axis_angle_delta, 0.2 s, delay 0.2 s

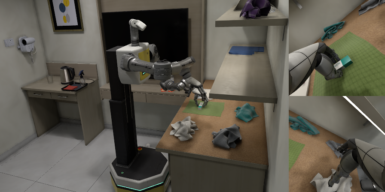R 554 -131 211, 0 0 -100, 96 -28 0, 104, tips 9 -10 133, 25 112 135, 7 113 135, -11 113 131. L 533 159 21, 7 0 -100, -100 0 -7, 35, tips 14 -25 135, 25 -76 136, 6 -77 135, -11 -78 132. Base. Camera 884 -1787 887, -37 85 -36, 92 38 -7

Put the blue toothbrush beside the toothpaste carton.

right position: 0.0 0.0 0.0
left position: 0.0 0.2 2.5; gripper: 3.6; thumb: 0.0 0.0 0.0; index: 0.0 0.0 0.0; middle: 0.0 0.0 0.1; ring: 0.0 0.0 0.0
base: 0.0 0.0 0.0
